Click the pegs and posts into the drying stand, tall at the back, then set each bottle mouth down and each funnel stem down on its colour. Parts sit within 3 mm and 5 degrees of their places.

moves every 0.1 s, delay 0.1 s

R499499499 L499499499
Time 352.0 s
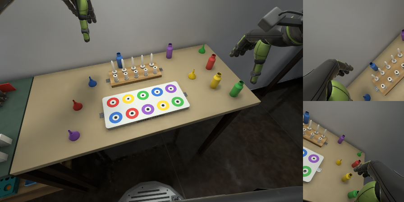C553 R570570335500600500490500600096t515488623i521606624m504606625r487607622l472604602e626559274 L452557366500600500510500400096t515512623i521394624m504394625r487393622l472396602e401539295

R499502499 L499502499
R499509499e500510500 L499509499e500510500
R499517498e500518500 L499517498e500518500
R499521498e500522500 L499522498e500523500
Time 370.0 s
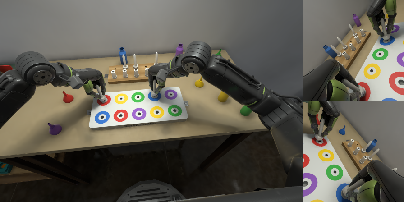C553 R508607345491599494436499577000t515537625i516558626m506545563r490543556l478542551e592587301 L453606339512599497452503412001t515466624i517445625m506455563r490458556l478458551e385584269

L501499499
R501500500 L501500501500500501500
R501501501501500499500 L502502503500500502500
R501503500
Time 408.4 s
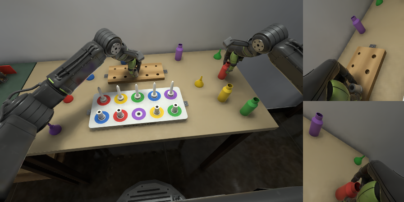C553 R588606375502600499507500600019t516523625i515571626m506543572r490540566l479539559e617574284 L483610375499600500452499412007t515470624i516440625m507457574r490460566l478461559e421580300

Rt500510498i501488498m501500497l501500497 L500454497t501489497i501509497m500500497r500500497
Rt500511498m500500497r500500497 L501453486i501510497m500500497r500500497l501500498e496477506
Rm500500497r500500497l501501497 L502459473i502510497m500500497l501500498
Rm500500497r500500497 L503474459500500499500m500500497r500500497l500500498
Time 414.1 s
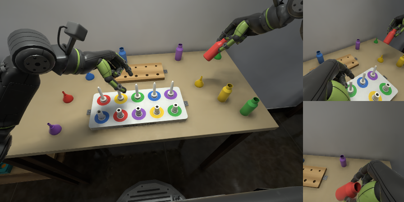C553 R562574365441580490508518598018t515524625i516568626m506545563r490543555l478542551e616572287 L482578330562577486482497402037t515489624i515418626m506457574r490460566l479461559e397590280

R455492479496502519500 L492491504494492485500
R455492480496502519500 L492491503494492485500
R455492480496501519500 L492490503494492485500
R454492480496501519500 L493490503494493484500
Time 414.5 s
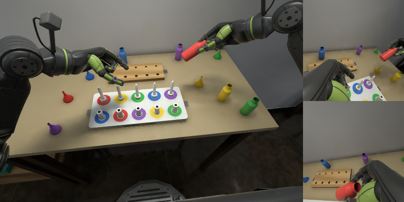C553 R542571357421560489505525597018t515524625i516568626m506545563r490543555l478542551e615577286 L479573332580559489493491401037t515489624i515418626m506457574r490460566l479461559e396594275

R455492480496502519500 L493491503495493484500
R454493479496502519500 L493491502495492485500
R454493479497501519500 L493491502494492485500
R454492479497501519500 L494491503494492485500
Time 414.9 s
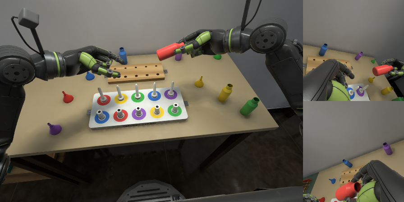C553 R520567349407535489500531595018t515524625i516568626m506545563r490543555l478542551e610586286 L476568334593538495501483402037t515489624i515418626m506457574r490460566l479461559e396599269

R455493480496502518500 L494491503494493485500
R461494483496502516500 L494491502494493485500
R470495486497501513500 L494491502495492485500
R484496492499500507500 L496492502496493487500
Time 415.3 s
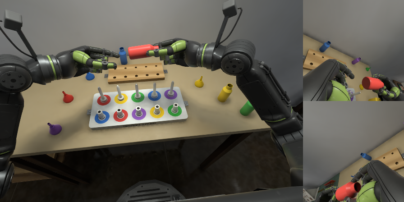C553 R501563342401508491494535594018t515524625i516568626m506545563r490543555l478542551e599598288 L474564336599515503507472404037t515489624i515418626m506457574r490460566l479461559e398604265

R496498497 L498494501496495490500
L499496500
hold
hold
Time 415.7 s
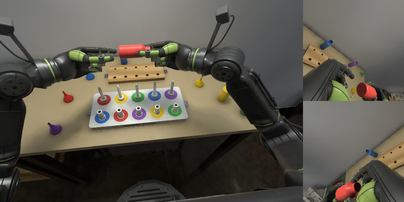C553 R496563340400502491492535593018t515524625i516568626m506545563r490543555l478542551e595601288 L473561337599501511510466407037t515489624i515418626m506457574r490460566l479461559e401608262

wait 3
R501499499 L501499499
hold
R501500499 L501499499
hold
hold
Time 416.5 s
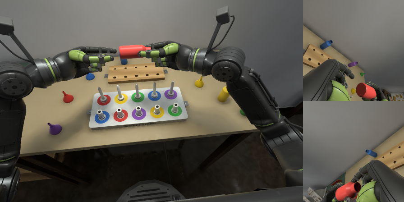C553 R497563340400502491492535593018t515524625i516568626m506545563r490543555l478542551e596601288 L473561337599501511510466407037t515489624i515418626m506457574r490460566l479461559e401608263

L507497500t499495500i500504500
L514496502
L517497502500499500500t500495500i500505500
Rt503512497 L515499501t500496500i500505500
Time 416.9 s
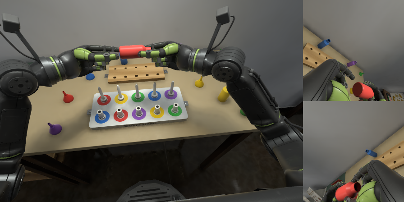C553 R497563340400502491492535593018t515524625i516568626m506545563r490543555l478542551e596601288 L477560338599501511510466407031t515485624i515421626m506457574r490460566l479461559e402608265

L513499500t500496500i500506500
L510499500i500506500
Lt500496500i500507500
Lt500496500i500507500
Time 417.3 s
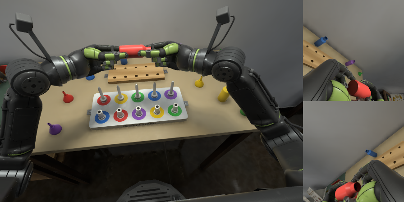C553 R497563340400502491492535593018t517524624i516568626m506545563r490543555l478542551e596601288 L482560338599501511511466407024t515481624i515427626m506457574r490460566l479461559e406608268

Lt500496500i500507500
Lt500496500i500501499
Lt500499500
Lt501496499i501508498
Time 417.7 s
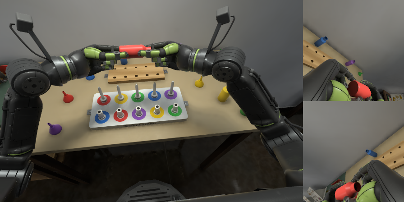C553 R497563340400502491492535593018t517524624i516568626m506545563r490543555l478542551e596601288 L482560338599501511511466407019t515478625i515430626m506457574r490460566l479461559e406608268

Rt500513497 Lt501493499i502514498m500500497r500499498l500499498
Lt501489498i502516497r500500497l501500497
Rt500509498i501491498 Lm500500497
Rt501503500i500497500 L501500499m500500497r500500497l501499497
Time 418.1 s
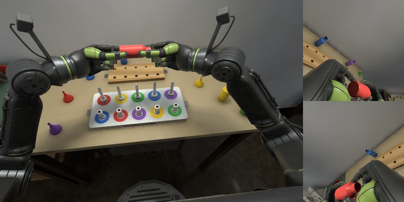C553 R497563340400502490492535593018t516523624i516568626m506545563r490543555l478542551e596601288 L482560338599501511511466407018t515478624i516433626m506457572r490460563l479461557e406608268

R502501500t501499500i500501500 L499501499m500500497r500500497l501500498
R513501501t501497500i500503500 L493501498501502503500m500500497l500500498
R526500501501501498500t500496500i500505500 L486500498502503506500m500500497r500500497l500500498
R537501499502500493500t499490500i500513500m500499505r500499504l500498503 L486500499504505510500
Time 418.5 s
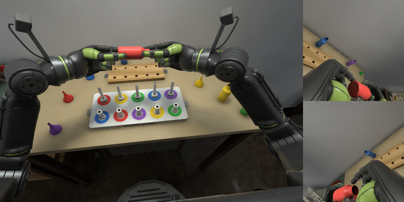C553 R501563340400502491492535593022t517521624i515570626m506545563r490543555l478542551e598600286 L480561338599504510510467406018t515478625i515433626m506457568r491460560l479461555e405608267

R543504497503498488500m500500506l500499503 L489500500506507514500t501488497i501512497m500500497r500499497l500499498
R542505495504498485500t499494500m500500506r500498507l501498506 L491500501506508515500
R539505494504498483500m500500506r500499503l500499503 L491500501506508515500m500500497l500499498
R538505494504497482500m500499505 L491500501506508515500m500499498r499499499
